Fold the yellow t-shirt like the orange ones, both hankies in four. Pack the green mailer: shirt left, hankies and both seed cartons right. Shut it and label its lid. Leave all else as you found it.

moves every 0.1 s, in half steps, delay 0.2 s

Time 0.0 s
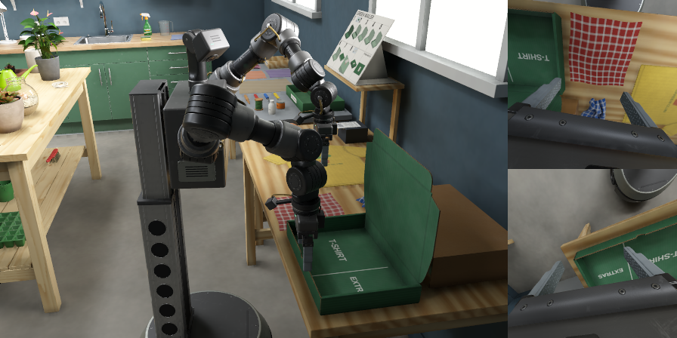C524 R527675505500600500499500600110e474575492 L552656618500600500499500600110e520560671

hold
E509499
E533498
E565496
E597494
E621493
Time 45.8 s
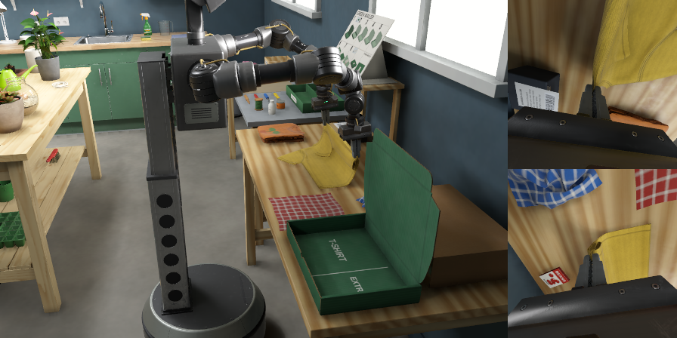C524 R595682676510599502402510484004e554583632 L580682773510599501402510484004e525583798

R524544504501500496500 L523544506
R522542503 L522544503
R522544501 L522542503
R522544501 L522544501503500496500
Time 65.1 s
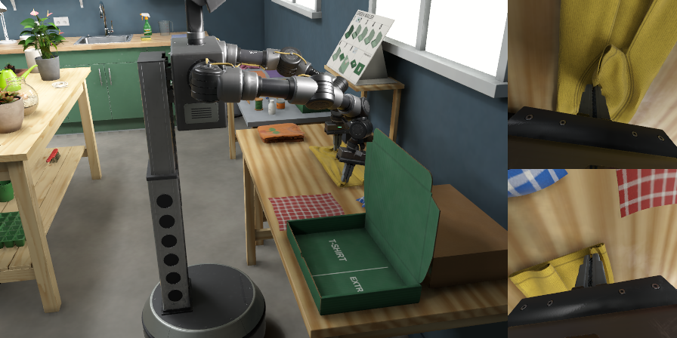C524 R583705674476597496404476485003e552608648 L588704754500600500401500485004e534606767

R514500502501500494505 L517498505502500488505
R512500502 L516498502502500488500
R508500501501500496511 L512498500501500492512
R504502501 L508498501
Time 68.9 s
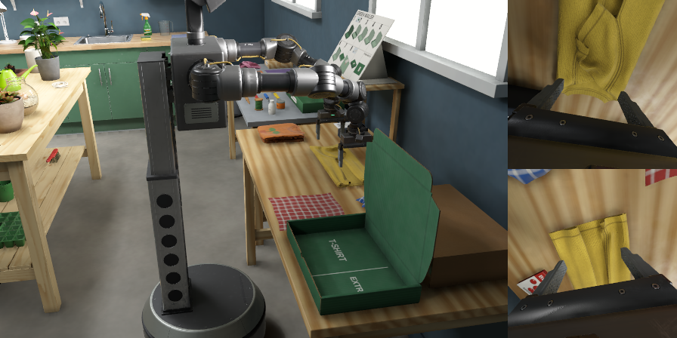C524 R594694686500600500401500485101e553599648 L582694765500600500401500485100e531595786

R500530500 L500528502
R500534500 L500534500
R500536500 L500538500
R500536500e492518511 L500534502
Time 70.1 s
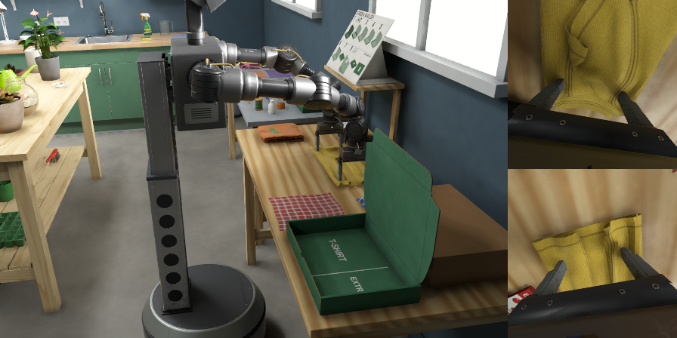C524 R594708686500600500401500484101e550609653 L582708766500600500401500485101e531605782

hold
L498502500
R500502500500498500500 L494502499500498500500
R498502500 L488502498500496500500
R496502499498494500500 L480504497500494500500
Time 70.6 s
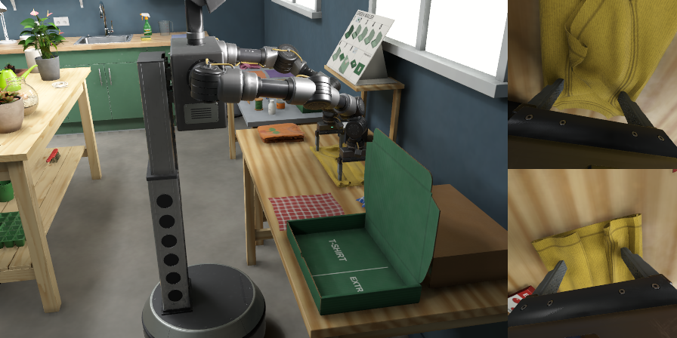C524 R594708686500600500401500484101e550609653 L581708766500600500401500484100e531605783

R496502501498492500500 L475504494500492502500
R494502501498490500500 L467502493500490502500
R494502501498488500500 L463504492500488500500
R494502501496486499500 L458504494500488500500
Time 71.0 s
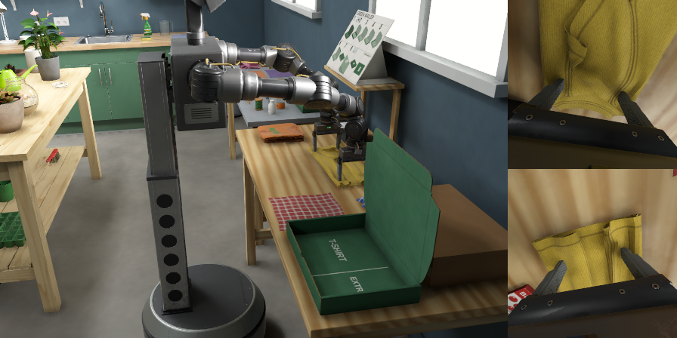C524 R593708686500600499402500479101e550609653 L577708765500600500402500479100e530604787

R494502501496486499500 L457504491500488500500
R494502501496488499500 L459504492500488500500
R494502501498488500500 L459504490500486502500
R493502503498486500500 L457504491500486502500
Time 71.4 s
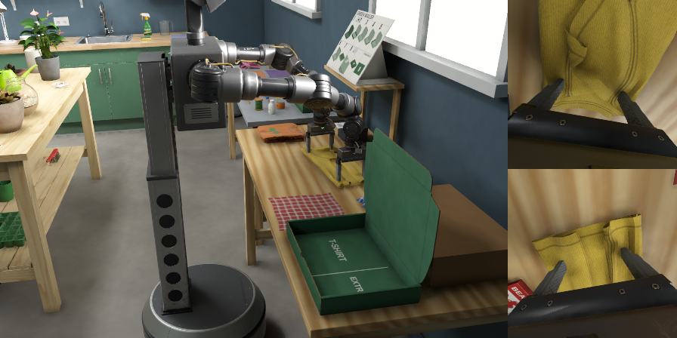C524 R592708686501600496404500471101e550608653 L569708763501600500404501471100e528604793

R495502503496486499500 L457504489500486500500
R495502503496486497500 L459504490500486500500
R495502505496484497500e498506502 L459504490500486500500
R497504506496484499500 L459504490500486502500
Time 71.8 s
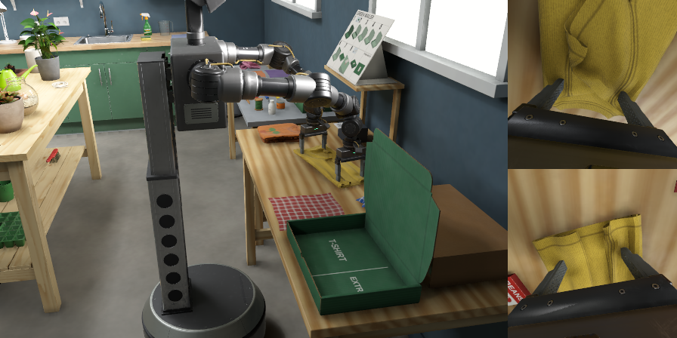C524 R591708687502600495407500462101e550607654 L560708761501600500408501462100e526604798

R497504506496486499500 L458504485500486502500
R497502508496484497500 L458504485500486500500
R497502508498484498500 L459504488500484500500
R497502508498484500500 L459504488500484502500
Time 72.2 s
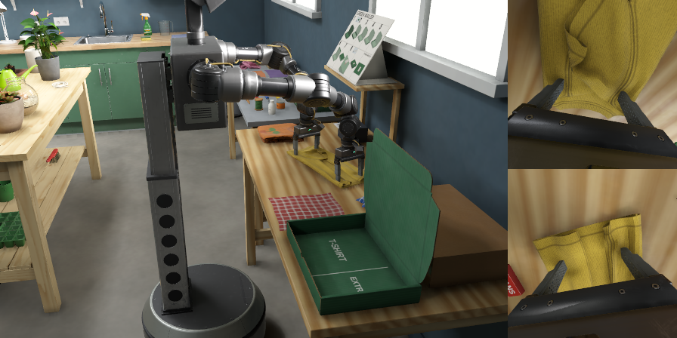C524 R590708688504600493411500454101e550608655 L553708759500600500411500454100e525605800

R497502506496486499500e495510505 L461504488500486502500
R497502506496486497500 L463504488500488500500
R499502504498488498500 L469504489500490500500
R499502504498492500500 L477504492500492500500
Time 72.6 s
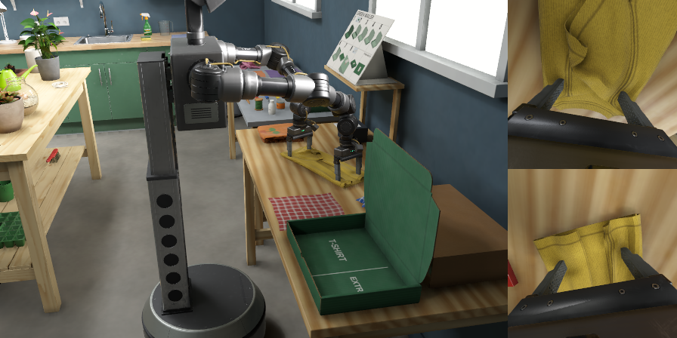C524 R590708689506599491417500444101e549608656 L545708756500600500417500444100e523607803

R499502504498494500500 L483504495500494502500
hold
hold
hold
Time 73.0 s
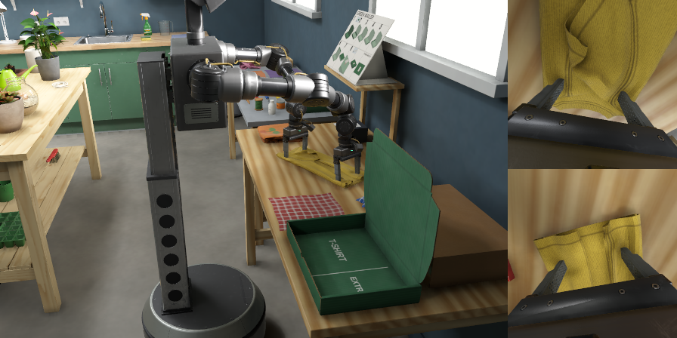C524 R590708690507599490420500440101e549608657 L542708755500600500420500440100e522607803

R500502502500496500500 L490504497500496500500
R499502504498494500500 L485504492500492500500e503500494
R499502508498490498500 L478504487500490500500
R500502510498486498500 L472504484500488500500
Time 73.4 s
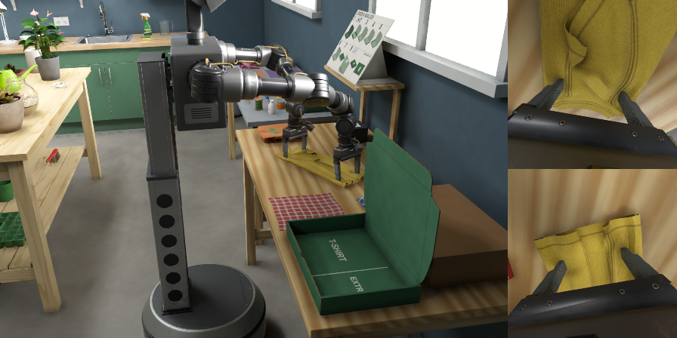C524 R590708690507599490421500439101e549608658 L540708754500600500421500438100e523607803

R500502512496482497500 L465504478500484502500
R500502514497480495500 L459504474500480502500
R500502516497478495500 L456504471500478500500
R502502516497478495500 L456504469500478500500
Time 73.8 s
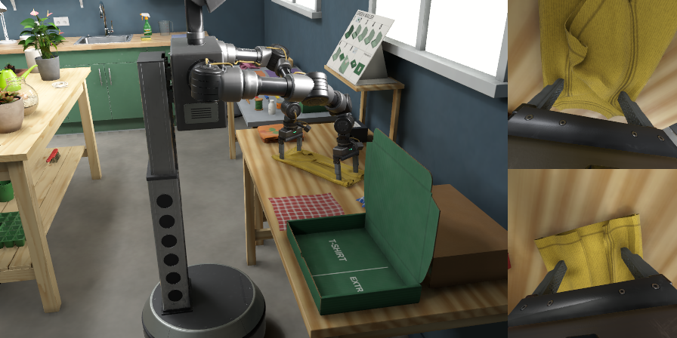C524 R589708693511599489429500430101e549607660 L534708750500600500429500430100e523609802

R501502518497476495500e496504514 L456504467500478500500
R501502518497476495500e495504507 L459504465500476502500
R501502518497476495500e497508510 L461504462500476502500
R503502521497474495500e495508507 L464504460500476500500
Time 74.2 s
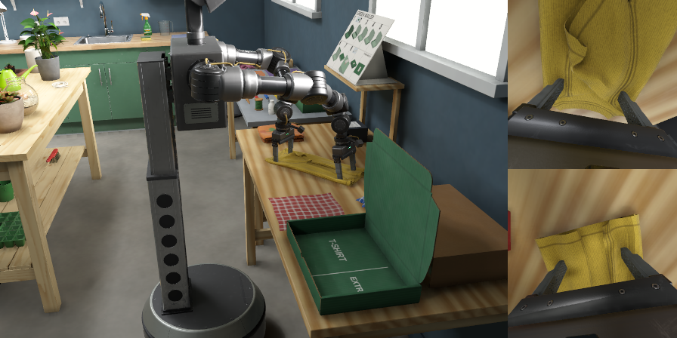C524 R589708696515598489441500419101e548607662 L525708743500600500441500419100e525612798

R503502521497474495500 L466504458500474500500
R503502521497474493500 L468504457500474500500
R503502523499474494500 L471504453500474502500e519502444
R503502523499474496500e497508504 L473504453500474502500e522490437
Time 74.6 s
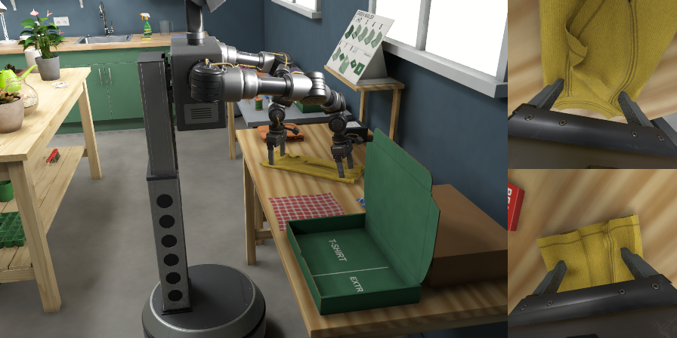C524 R590708700521597490456500410101e547608664 L519708735501600500456500410100e527615790

R503502523498474498500e498516502 L477504452500474500500e518496438
R503502523498472498500e498516502 L479504452500474500500
R502502525500472498500 L481504451500474500500
R502502527500472500500 L483504449500472500500
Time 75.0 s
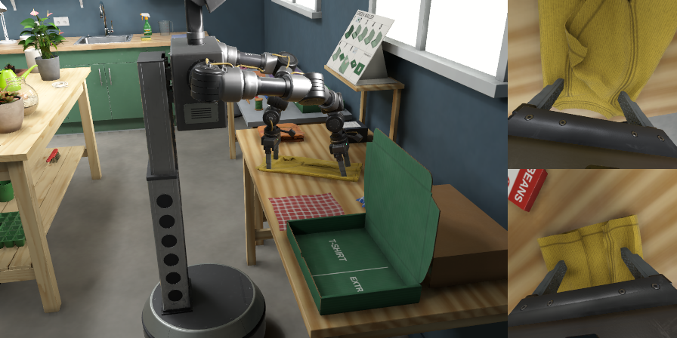C524 R590708704524597492471500404101e547609664 L514708727500600500471500404100e531613780

R500502526500472500500e497508504 L486504447500472500500e509500439
R500502526500472500500e497510504 L490504448500472500500e510488435
R500502526500472500500 L494504448500472500500e508490436
R500502528500472500500 L495504451500472502500
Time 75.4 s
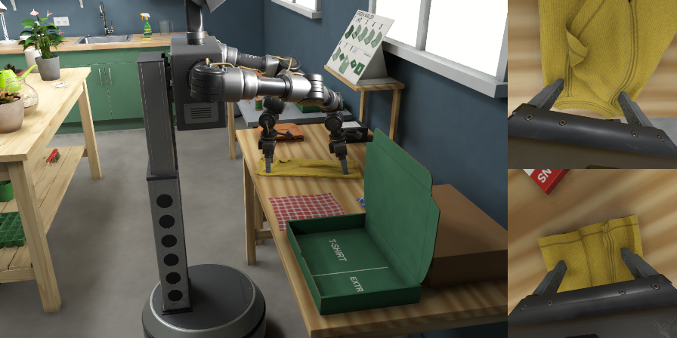C524 R590708710526597498493500400101e546611665 L511708716501600500493500400100e533613765

R497502530500474500500 L498504457500474500500
R498502526500478500500 L499504465500478500500
R499502518500484500500e495506503 L500504472500484500500
R500502512500488500500e496508499 L501504478500488500500
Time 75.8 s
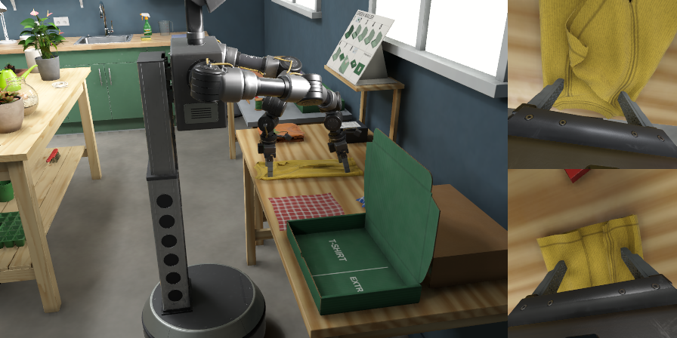C524 R590708715526597502510500401101e545610667 L510708707500600500510500401100e533614756

Re498508500
hold
hold
L500504500
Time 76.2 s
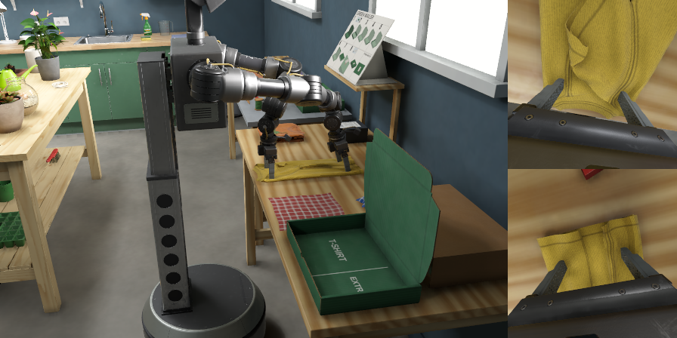C524 R590708716526597504515500401101e545612668 L510708704500600500515500401100e533614754

hold
R500496500 L500498500
R498486500 L500486500
R496468497 L500468502e507464497
R495452495 L499452504e511432492
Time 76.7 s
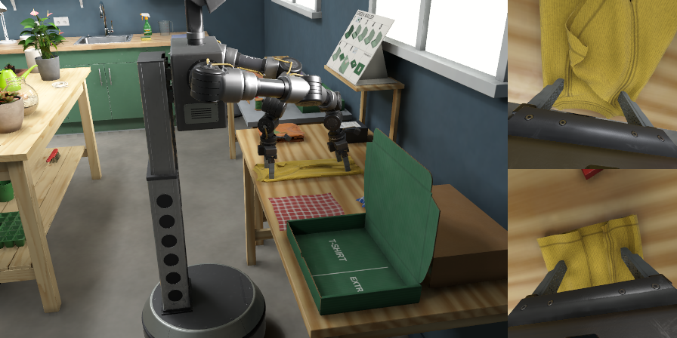C524 R590707716525597504515500401101e545611667 L510707704500600500515500401100e533613754

R489444490502504500496 L499446508500496500496e510432500
R478446485501512504500 L498448514500490500500e506448511
R471456477501520506491 L497458518500482500491
R463470474503528509500 L499472520500474502500
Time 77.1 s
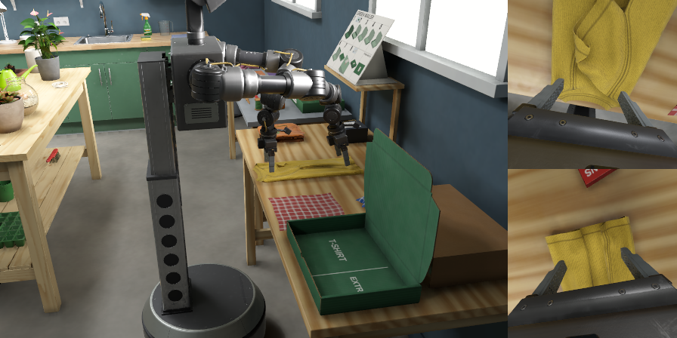C524 R588697715525597504513500401101e548603662 L510698705500600500517500402100e535601754

R458482471502532510494 L499484518500470502494
R456486467502534512500 L499488518500468500500e500480512
R455486465502536512494 L497488520500468500494e500476512
R454486467502536510500e509486469 L497488520500470500500
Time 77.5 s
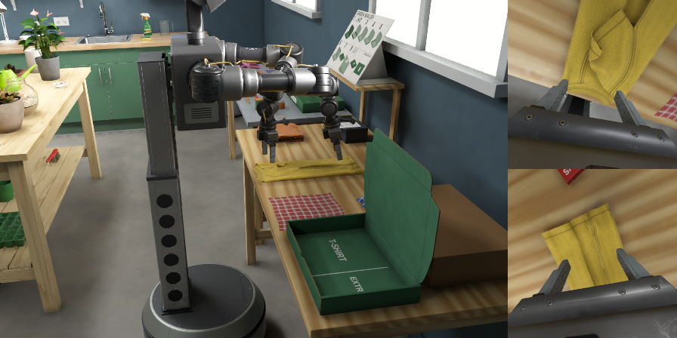C524 R580691710520598501493502400086e551600654 L510692709500600500535500406085e535597758

R454488469502536510494e508474475 L497490522500470500494
R454488471502534512500e506472473 L498490524500468500500
R452490472502534512495e506476475 L498490524500468500495
R452490470502534512500e506476473 L499490522502468500500
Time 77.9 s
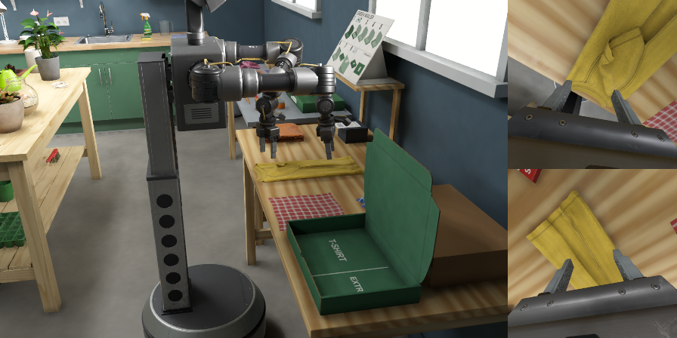C524 R571689703513599499468503405074e553596648 L509690714500600500555499417073e535594762

R452492472502534512494e506484473 L499490520502470500494
R451494474502534510500e506488473 L497492520500470500500
R449496476502534510495e505496470 L497496518500468500495
R447496478503534509500e505502470 L498500516500466500500e497500508
